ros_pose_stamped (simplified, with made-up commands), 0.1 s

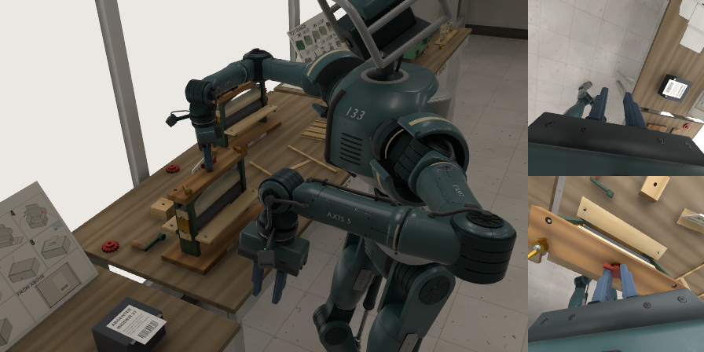R 399 -289 246, 0 0 -100, -6 -100 0, 16. L 395 319 306, 17 0 -98, 75 -64 14, 28. Base. Camera 554 1038 986, -20 -84 -51, -96 26 -5
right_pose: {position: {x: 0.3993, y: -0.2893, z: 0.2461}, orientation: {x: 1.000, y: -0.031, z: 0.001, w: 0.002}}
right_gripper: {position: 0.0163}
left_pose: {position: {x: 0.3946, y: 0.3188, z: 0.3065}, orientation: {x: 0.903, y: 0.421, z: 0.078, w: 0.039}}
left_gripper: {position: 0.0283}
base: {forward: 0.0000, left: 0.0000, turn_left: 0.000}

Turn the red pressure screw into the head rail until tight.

right_pose: {position: {x: 0.3979, y: -0.2892, z: 0.2461}, orientation: {x: 0.967, y: -0.256, z: -0.004, w: 0.002}}
right_gripper: {position: 0.0002}
left_pose: {position: {x: 0.3941, y: 0.3185, z: 0.3065}, orientation: {x: 0.903, y: 0.421, z: 0.078, w: 0.039}}
base: {forward: 0.0000, left: 0.0001, turn_left: 0.000}
